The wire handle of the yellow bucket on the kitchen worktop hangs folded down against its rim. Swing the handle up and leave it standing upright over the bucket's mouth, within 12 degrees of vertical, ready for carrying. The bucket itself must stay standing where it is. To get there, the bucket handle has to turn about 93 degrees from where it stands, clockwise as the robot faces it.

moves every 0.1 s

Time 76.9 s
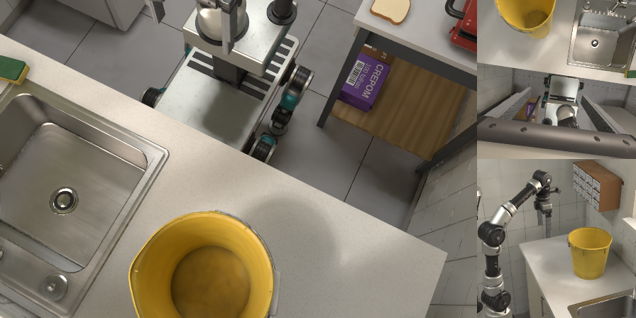C572 R481665363500600500412500547128e489638438

R500500500500500500460
R501502498500499501460
R504505494500498503460
R509512485500495508460
R514519475499492513460
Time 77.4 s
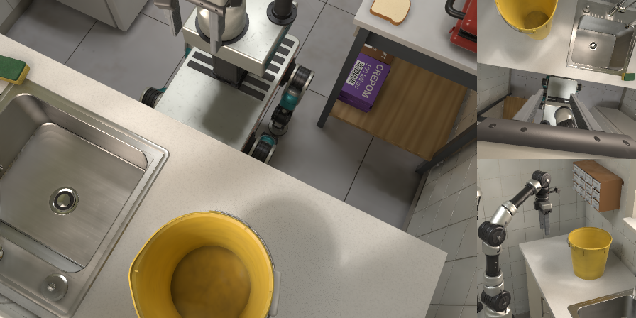C572 R483667360494600500410495544058e490638437

R519525468498489517478
R521527464498488519500
R522528463498488519500
R522528462497487519500
R522528462497487519500
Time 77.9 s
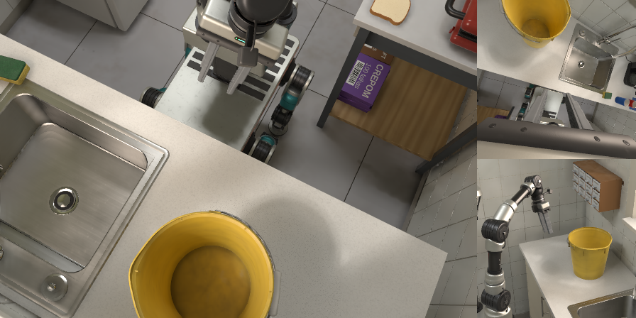C572 R492679344467594494409470528046e493639430

R523527463497487519500
R523528463497487519500
R523528462496487519500
R522527463496487519500
R523526463496487519500
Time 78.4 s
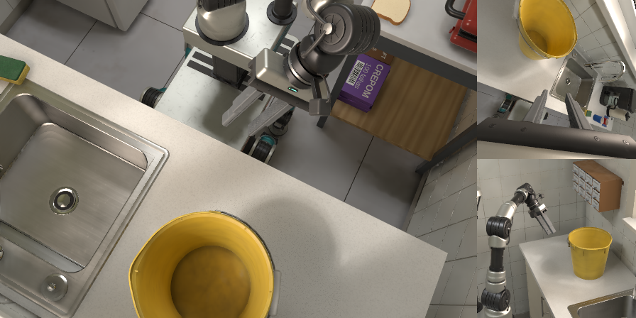C572 R501691328443580482418445512046e500642419

R523526463496487519500
R524526464496487519500
R523526464496486519500
R523525464496486519500
R523525464495486519500
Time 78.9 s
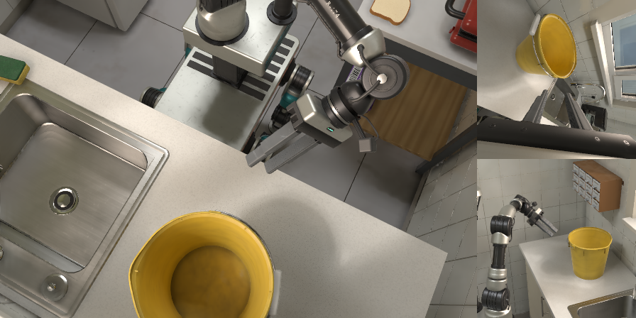C572 R511702312428560465436423501046e510648408

R524525464495486519500
R524525464495486519500
R524524465496486519500
R524524465496486518500
R525523466496486518500
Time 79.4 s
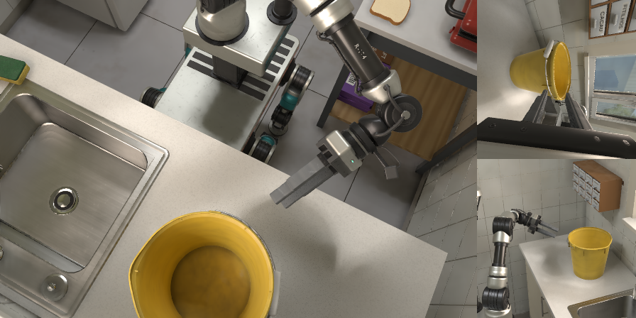C572 R522713296423536447460408495046e521657398

R524523467495486518500
R524523468495486519500
R523522468495486519500
R522520469496486519500
R520518471496487518500
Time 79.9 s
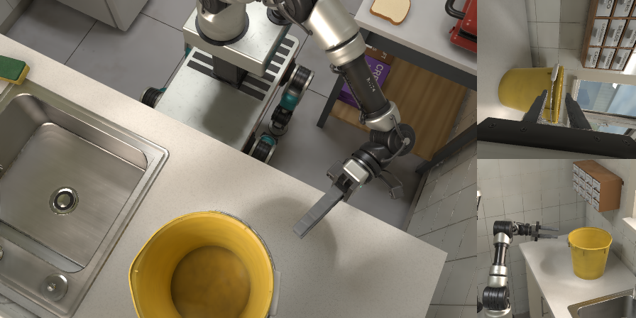C572 R531722282429511430489401496046e532669390

R518516475496488516500
R514512481497490512500
R511508487498493509500
R506505493499496505500
hold
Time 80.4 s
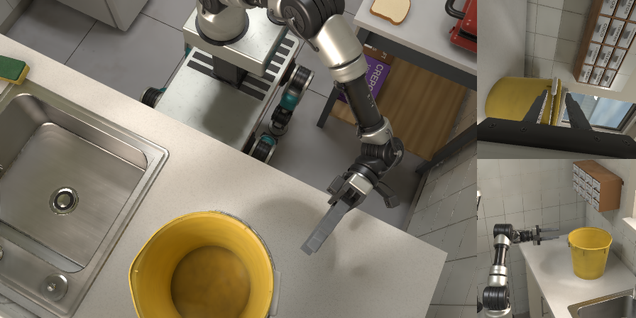C572 R537727275437498423505400499046e537677387

hold
R500500500
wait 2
R496500497
R490501491
R481501482500499500500
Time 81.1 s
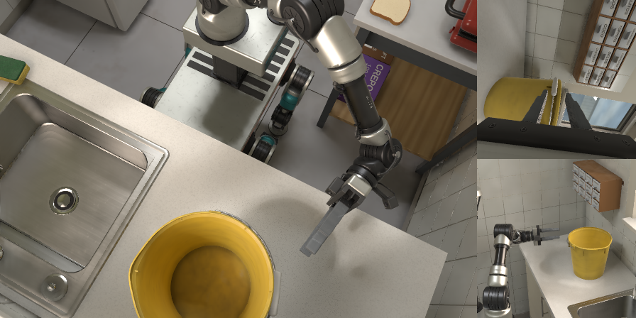C572 R535727274437498422505400499046e537677386

R473502474
R470501470
R471500469
R478500475
R485500482
